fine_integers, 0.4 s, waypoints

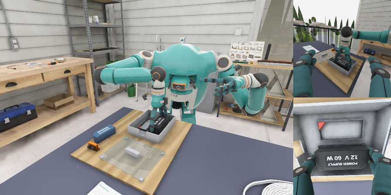R 440 -138 47, 1 2 -100, -92 39 -1, 118, tips 0 -68 146, 12 67 147, -12 67 147. L 413 86 230, 19 -98 -7, -98 -20 5, 126, tips 0 75 145, 12 -74 147, -12 -74 147. Camera 1139 -125 454, -92 -9 -37, -9 100 0
44012,-13786,4702,-17181,26011,149,11779,0,-6767,14584,1152,6726,14714,-1151,6718,14719,41342,8613,23035,14291,-11138,12746,12610,0,7515,14544,1151,-7410,14652,-1152,-7410,14652

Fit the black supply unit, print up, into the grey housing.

44136,-13757,4165,-17295,26181,142,10281,0,-2696,14738,1152,3428,15017,-1152,3422,15019,41287,8605,23063,14286,-11142,12750,12610,0,7515,14544,1152,-7410,14652,-1151,-7410,14652
